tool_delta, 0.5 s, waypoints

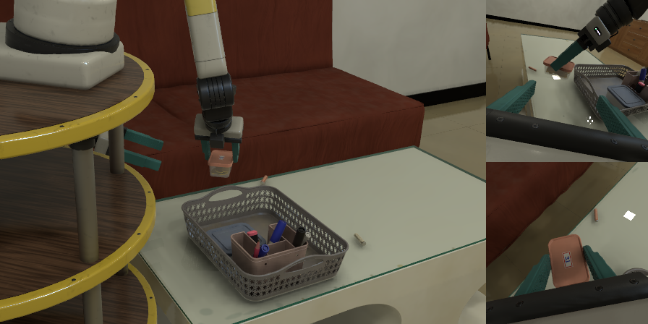R -25 608 1403, 6 82 57, 99 0 -11, 59. L -184 596 1362, 94 32 7, 7 1 -100, 110. Camera 741, 2 41 91, 100 -5 0

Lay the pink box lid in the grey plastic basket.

R466440478508500489485 L480495547493503501500
